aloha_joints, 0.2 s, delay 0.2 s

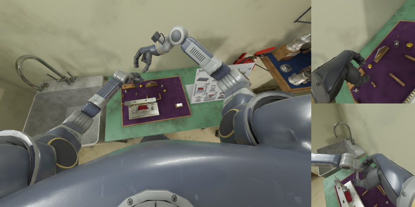R joints 34 60 -70 86 87 -65 16, 490 11 383, -40 48 -78, 80 60 -4, 40, tips 15 19 124, 24 74 125, 6 75 125, -10 40 66, -21 39 60. L joints 27 39 -74 68 30 -48 22, 560 56 138, -6 -7 -100, -94 34 3, 36, tips 15 -21 124, 24 -71 125, 6 -72 125, -10 -41 66, -21 -39 60. Torso joints 807. Base. Head -9 67. Camera 92 -9 823, 38 -6 -92, -15 -99 0
[0.480, 0.678, -1.290, 1.192, 0.515, -0.836, 0.385, 0.37, 0.015, -0.021, 0.124, 0.024, -0.071, 0.125, 0.006, -0.072, 0.125, -0.010, -0.041, 0.066, -0.021, -0.039, 0.060, 0.595, 1.054, -1.221, 1.501, 1.520, -1.128, 0.284, 0.42, 0.015, 0.019, 0.124, 0.024, 0.074, 0.125, 0.006, 0.075, 0.125, -0.010, 0.040, 0.066, -0.021, 0.039, 0.060, 0.807, 0.000, 0.000, 0.000, -0.154, 1.175]

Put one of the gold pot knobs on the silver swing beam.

[0.236, 0.691, -1.196, 0.933, 0.254, -0.737, 0.697, 0.38, 0.015, -0.021, 0.124, 0.024, -0.072, 0.125, 0.006, -0.072, 0.125, -0.010, -0.041, 0.066, -0.021, -0.039, 0.060, 0.560, 1.035, -1.189, 1.417, 1.576, -1.127, 0.154, 0.42, 0.015, 0.019, 0.124, 0.024, 0.074, 0.125, 0.006, 0.075, 0.125, -0.010, 0.040, 0.066, -0.021, 0.039, 0.060, 0.807, 0.000, 0.000, 0.000, -0.154, 1.173]
